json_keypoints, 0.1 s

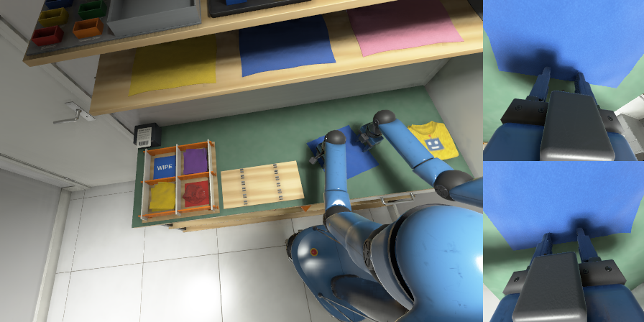R 546 -94 16, 0 0 -100, 95 30 0, 51. L 489 113 16, 0 0 -100, -96 -29 0, 50. Base. Camera 113 432 1044, 39 6 -92, -10 -99 -11
{"right": {"points": [546.4, -93.4, 136.0, 512.8, -104.4, 16.0, 580.0, -82.9, 16.0]}, "left": {"points": [488.8, 112.8, 136.3, 455.0, 102.8, 16.3, 522.2, 123.0, 16.2]}, "base": [0.0, 0.0, 0.000]}

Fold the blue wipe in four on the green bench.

{"right": {"points": [546.6, -93.4, 133.6, 512.9, -104.4, 13.7, 580.2, -82.9, 13.6]}, "left": {"points": [488.0, 112.8, 134.0, 454.2, 102.7, 14.0, 521.4, 122.9, 13.9]}, "base": [0.0, -0.1, 0.000]}
